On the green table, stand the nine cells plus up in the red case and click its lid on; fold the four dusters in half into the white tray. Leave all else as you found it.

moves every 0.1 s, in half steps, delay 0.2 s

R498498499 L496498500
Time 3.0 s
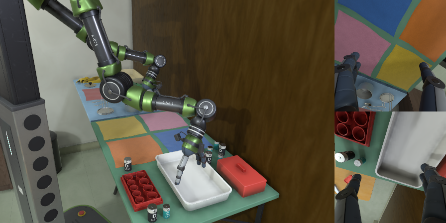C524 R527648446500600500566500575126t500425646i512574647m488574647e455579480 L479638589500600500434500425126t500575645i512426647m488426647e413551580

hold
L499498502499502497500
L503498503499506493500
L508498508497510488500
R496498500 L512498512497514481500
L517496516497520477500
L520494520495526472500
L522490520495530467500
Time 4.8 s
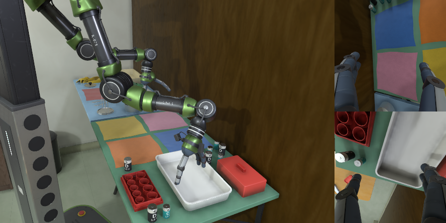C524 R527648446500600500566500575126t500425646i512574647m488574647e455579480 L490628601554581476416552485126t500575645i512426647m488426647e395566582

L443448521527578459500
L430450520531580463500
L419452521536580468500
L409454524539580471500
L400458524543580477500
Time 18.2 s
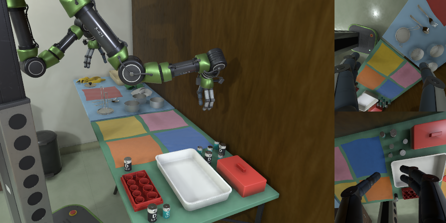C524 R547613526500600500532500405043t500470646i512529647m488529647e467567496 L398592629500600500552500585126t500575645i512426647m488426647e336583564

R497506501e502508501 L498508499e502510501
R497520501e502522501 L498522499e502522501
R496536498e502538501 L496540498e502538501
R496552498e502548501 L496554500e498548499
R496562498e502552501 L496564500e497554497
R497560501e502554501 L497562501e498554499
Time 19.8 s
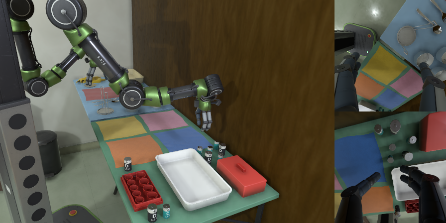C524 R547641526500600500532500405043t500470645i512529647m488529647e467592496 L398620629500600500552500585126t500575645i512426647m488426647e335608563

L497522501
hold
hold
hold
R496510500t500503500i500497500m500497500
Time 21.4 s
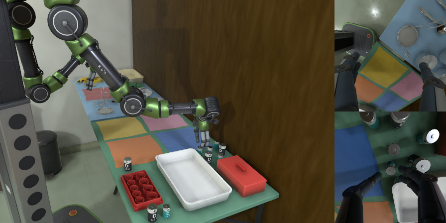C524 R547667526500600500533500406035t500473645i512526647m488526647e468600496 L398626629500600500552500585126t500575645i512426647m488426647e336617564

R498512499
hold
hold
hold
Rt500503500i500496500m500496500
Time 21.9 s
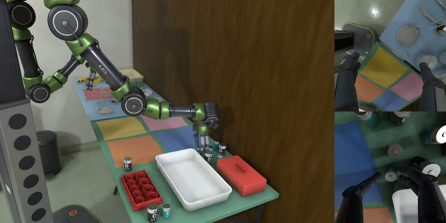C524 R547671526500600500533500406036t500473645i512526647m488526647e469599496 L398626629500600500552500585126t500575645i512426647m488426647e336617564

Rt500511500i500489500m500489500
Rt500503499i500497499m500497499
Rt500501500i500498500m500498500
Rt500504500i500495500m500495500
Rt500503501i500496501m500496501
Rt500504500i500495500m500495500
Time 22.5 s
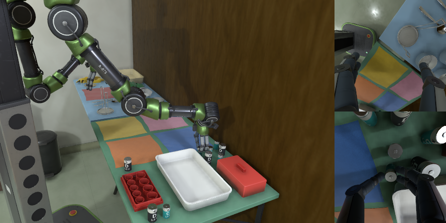C524 R547671526500600500533500406025t500478645i512520646m488520646e469599496 L398626629500600500552500585126t500575645i512426647m488426647e336617564

Rt500502499m500498499
Rt500509496i500493497m500493497
Rt500515493i500488495m500489495
Rt500516493i500487494m500488495
Rt500515494i500487495
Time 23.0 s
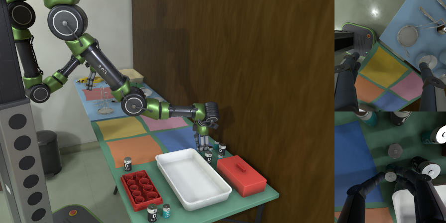C524 R547671526500600500533500406018t500481645i512517647m488516646e469599496 L398626629500600500552500585126t500575645i512426647m488426647e336617564

hold
Rm500488496
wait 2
R497476501
R497452501
R497418501
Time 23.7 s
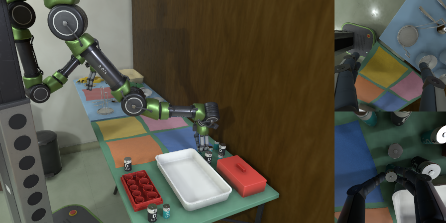C524 R547671526500600500533500406016t500483644i512516646m488516646e469599496 L398626629500600500552500585126t500575645i512426647m488426647e336617564

R495398498
R488394488500504500500
R478408475499510502500
R465436456499522502500
R454462441500532500500
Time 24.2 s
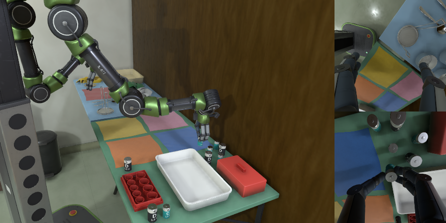C524 R546653525500600500531500405016t500483644i512516646m488516646e466601495 L398626629500600500552500585126t500575645i512426647m488426647e336617564

R444484428500538500500
R440492423500542500500
R439496421500542500500
R438498418500542500500
R438498418499542502500
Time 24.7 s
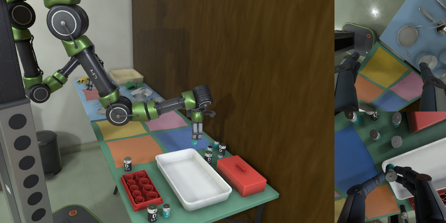C524 R537648513500600500509500400016t500483644i512516646m488516646e455608490 L398626629500600500552500585126t500575645i512426647m488426647e336617564

R437498420499542502500
R437498420499542502500
R437498420500542500500
R438498418498542499500
R438498418498544499500
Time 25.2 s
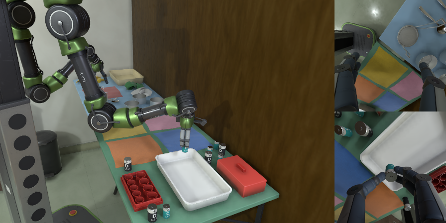C524 R523648494500600501476501403016t500483644i512516646m488516646e436614485 L398626629500600500552500585126t500575645i512426647m488426647e336617564

R438498418498544499500
R437498420500542500500
R439498421500542500500
R437498420499542502500
R438498418499542502500
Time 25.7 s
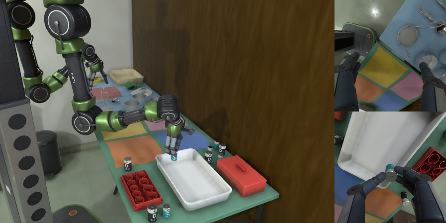C524 R511648478500600501448501415016t500483644i512516646m488516646e422616485 L398626629500600500552500585126t500575645i512426647m488426647e336617564

R438498418497542501500
R438500418498542499500
R437500420498542499500
R439502421500542500500t500513495
R437508420499542502500
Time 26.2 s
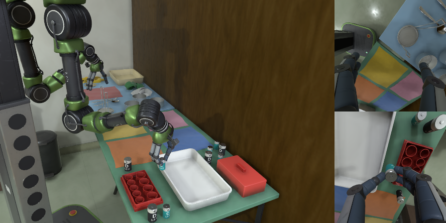C524 R498648461500600500425501434016t500483644i512516646m488516646e412617489 L398626629500600500552500585126t500575645i512426647m488426647e336617564

R438520418499536502500
R437536420497530501500
R444544429498522499500
R451546443498516499500
R464538458500510500500
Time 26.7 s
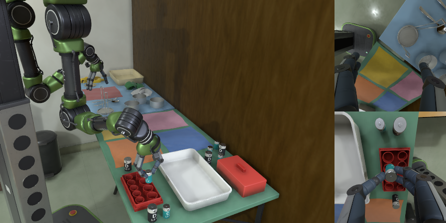C524 R486653445500600500411500455016t500483644i512516646m488516646e408616493 L398626629500600500552500585126t500575645i512426647m488426647e336617564

R473528471499506502500
R484514482499504502500
hold
hold
hold
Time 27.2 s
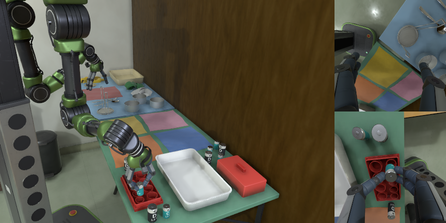C524 R481659438500600500408500460016t500483644i512516646m488516646e408616495 L398626629500600500552500585126t500575645i512426647m488426647e336617564

hold
hold
hold
R500500500
hold
R501500498t500513496i500486495m500487495
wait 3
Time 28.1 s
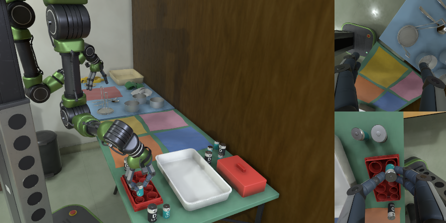C524 R481659438499600500408499460016t500482645i512516646m488515646e408616495 L398626629500600500552500585126t500575645i512426647m488426647e336617564

hold
R497502501
R496508500
R496512500
R496514498
R496514498
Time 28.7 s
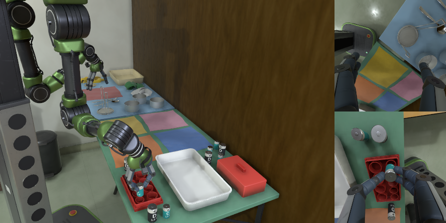C524 R481659438499600500408500460016t500482645i512515646m488515646e408616495 L398626629500600500552500585126t500575645i512426647m488426647e336617564

R496514500
R496514500
R496514500
R498514499
R498514499
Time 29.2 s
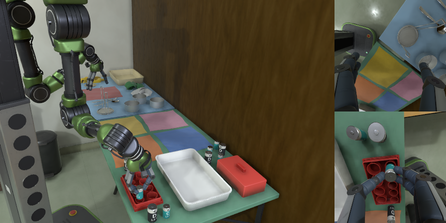C524 R480663438499600500408500460016t500482645i512515646m488515646e408616495 L398626629500600500552500585126t500575645i512426647m488426647e336617564

R498514499
R498512499
R498512499
R498514499
R498514499
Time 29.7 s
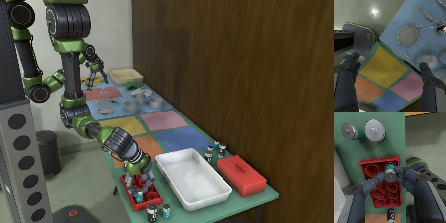C524 R480666438499600500408500460016t500482645i512515646m488515646e407616496 L398626629500600500552500585126t500575645i512426647m488426647e336617564

R498514499
R498514499
R498512499
R497512501
R498510499
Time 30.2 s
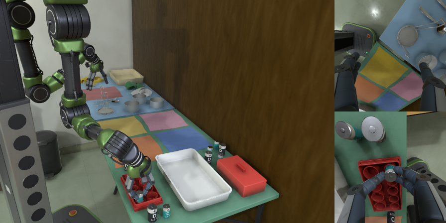C524 R480669438500600500408500460016t500482645i512515646m488515646e407616496 L398626629500600500552500585126t500575645i512426647m488426647e336617564

R498508499
R498498499t500515495i500487495m500489496
hold
hold
hold
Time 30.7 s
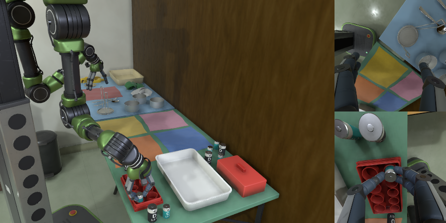C524 R480670438500600500408500460016t500482645i512515646m488515646e407616496 L398626629500600500552500585126t500575645i512426647m488426647e336617564

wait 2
R498500499t500513495i500488495m500490496
Rt500506498i500495498m500495498
Rt500499500i500501500m500501500
Rt500498500i500502500m500502500
Rt500497500i500502500m500503500
Rt500496500i500503500m500504500
Rt500494500i500508500m500507500
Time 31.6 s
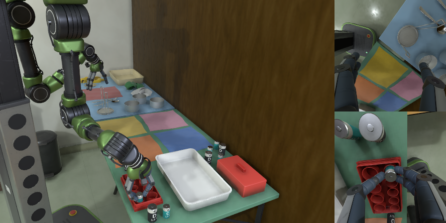C524 R480670438500600500408500460019t500481645i512517646m488517646e407616496 L398626629500600500552500585126t500575645i512426647m488426647e336617564

Ri500506500
hold
Ri500502500m500502500
hold
hold
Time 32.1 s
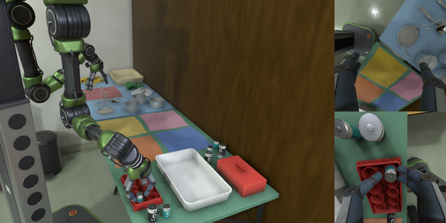C524 R480670438499600500408500460033t500474645i512524646m488524646e407616496 L398626629500600500552500585126t500575645i512426647m488426647e336617564

R498478499t500499500i500502500m500502500
R500456500
R504432506
R512422516
R532434538500496500500
R551454559501494498500
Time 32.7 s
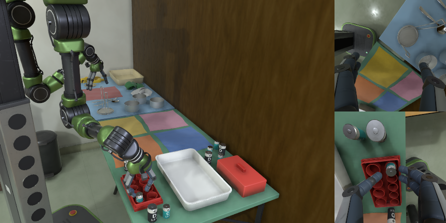C524 R481661439500600500408500460036t500473645i512527647m488526646e407616495 L398626629500600500552500585126t500575645i512426647m488426647e336617564

R567476577501492498500
R576488586501492498500
R583494591500492500500
R582498593500492500500
R581498594501492498500
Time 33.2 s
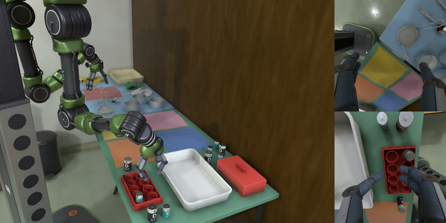C524 R493656452500600499410500456036t500473645i512527647m488526646e407616493 L398626629500600500552500585126t500575645i512426647m488426647e336617564

R581498594503492499500
R582496593503492499500
R582498593501492498500
R582496593501492498500
R582496593501492498500
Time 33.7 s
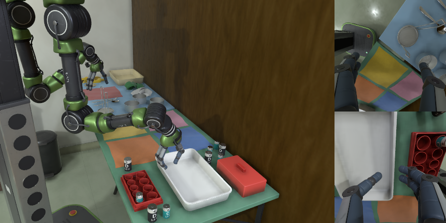C524 R510655472499600500413499451036t500473645i512527647m488526646e413617488 L398626629500600500552500585126t500575645i512426647m488426647e336617564

R580496592501492498500
R579496594501490498500
R581496594501490498500
R581496594503492499500
R582496593503492499500
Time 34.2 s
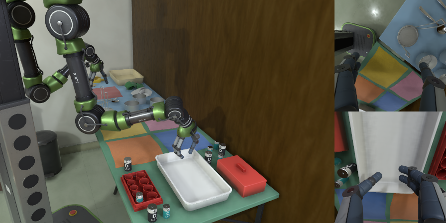C524 R529655493500600499417499445036t500473645i512527647m488526646e430616487 L398626629500600500552500585126t500575645i512426647m488426647e336617564

R582496593501492498500
R582496593501492498500
R580496592501492498500
R580496592501492498500
R575498587501492498500
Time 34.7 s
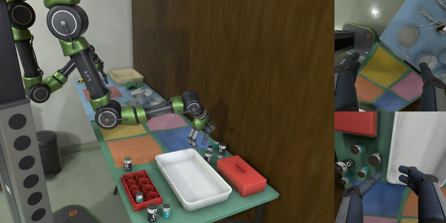C524 R547655512500600499420500440036t500473645i512527647m488526646e447611491 L398626629500600500552500585126t500575645i512426647m488426647e336617564

R562506573501492498500
R544514554
R527518534
R515516520
R507510510
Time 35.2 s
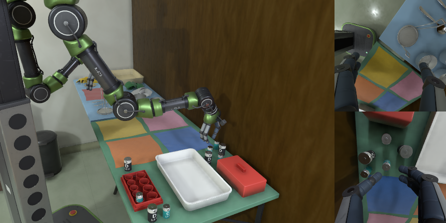C524 R559657526500600500423500436036t500473645i512527647m488526646e461604497 L398626629500600500552500585126t500575645i512426647m488426647e336617564

hold
hold
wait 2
R498508499
R498520499
R498536499
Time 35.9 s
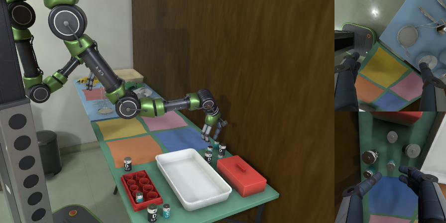C524 R560659528500600500423500436036t500473645i512527647m488526646e462603498 L398626629500600500552500585126t500575645i512426647m488426647e336617564

R498548499
R498548499
R497542501
R496530500
R496520500500498500500
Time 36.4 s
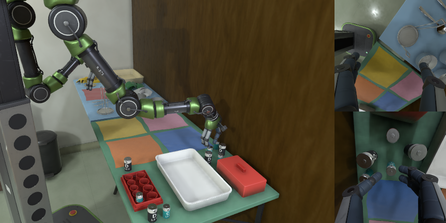C524 R561667528500600500423500436036t500473645i512527647m488526646e462603498 L398626629500600500552500585126t500575645i512426647m488426647e336617564

R496512498
R498504499
hold
hold
Rt500504500i500496500m500496500
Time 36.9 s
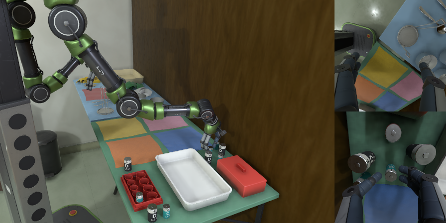C524 R560671528500600500423500436036t500473645i512527647m488526646e463603498 L398626629500600500552500585126t500575645i512426647m488426647e336617564

Rt500511500i500488500m500488500
Rt500501500i500499500m500499500
Rt500507498i500494498m500495498
Rt500505500i500495500m500495500
Rt500504500i500496500m500496500
Rt500498501i500497501m500501501
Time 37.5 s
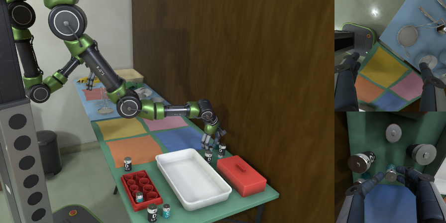C524 R560671528500600500423500436023t500480644i512520646m488520646e463603498 L398626629500600500552500585126t500575645i512426647m488426647e336617564

Rt500503499i500498499m500498499
Rt500510496i500493497m500493497
Rt500515494i500491496m500490496
Rt500510496i500493498m500493498
Rt500510497i500492498m500492498
